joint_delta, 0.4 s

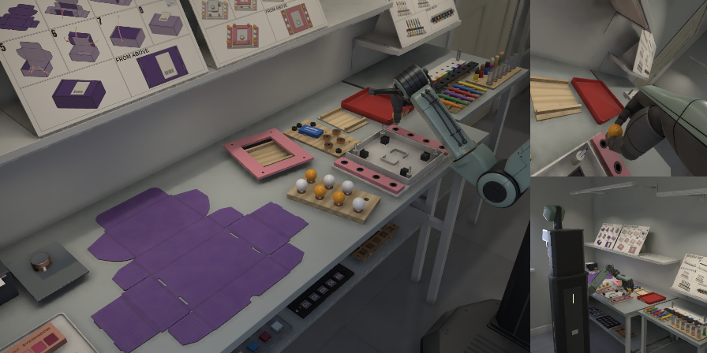R joints 89 20 109 -44 -95 43, -59 -571 881, -24 -14 -96, -83 -48 28, 11, tips 20 35 148, 21 76 150, 8 54 75, -13 52 67. Torso joints 534. Base. Camera 1216 152 1623, -57 -59 -57, -71 71 -2

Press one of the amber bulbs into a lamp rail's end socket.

R501489490501515514489t503526491i504475491m500500500r500500500 B500500500
